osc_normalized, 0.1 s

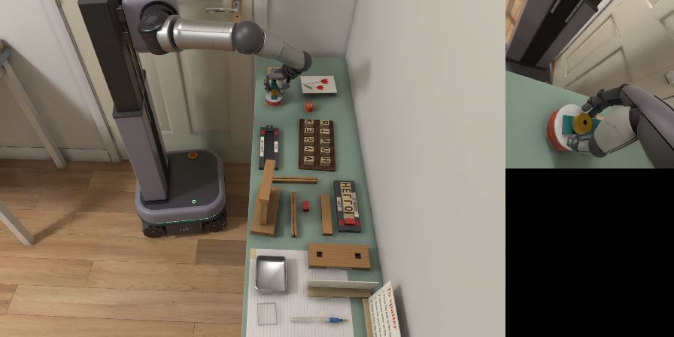R 443 -94 54, 0 -1 -100, -71 71 -1, 37, tips 12 14 104, 20 64 105, 5 65 105, -8 34 55. Base. Camera 234 -1249 1075, 7 61 -79, 99 -11 0

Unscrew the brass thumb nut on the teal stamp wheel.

[0.002, -0.002, 0.005, -0.002, 0.001, -0.339, 0.07, 0.000, 0.000, 0.000, 0.000, 0.000, 0.000, 0.000, 0.000, 0.000, 0.000, 0.000, 0.000, 0.000, 0.000, 0.000]
